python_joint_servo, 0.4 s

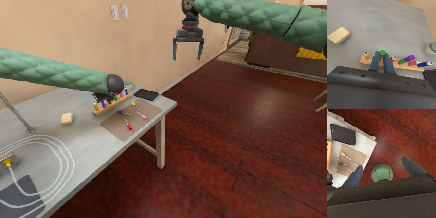R joints 109 39 -92 93 105 -99 55, 815 -173 285, 0 0 -100, 0 -100 0, 110. L joints 116 41 -127 119 54 -91 125, 780 277 90, 54 55 -64, 71 -70 0, 14. Torso joints 503. Camera 149 -6 495, 78 -6 -62, -8 -100 0
right.servo_j([1.902, 0.681, -1.613, 1.622, 1.830, -1.720, 0.955])
right.gripper.move(0.110)
left.servo_j([2.022, 0.717, -2.210, 2.073, 0.946, -1.587, 2.185])
left.gripper.move(0.014)
torso.move(0.503)

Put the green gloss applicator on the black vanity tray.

left.servo_j([2.009, 0.677, -2.194, 2.024, 1.035, -1.671, 2.276])
left.gripper.move(0.007)
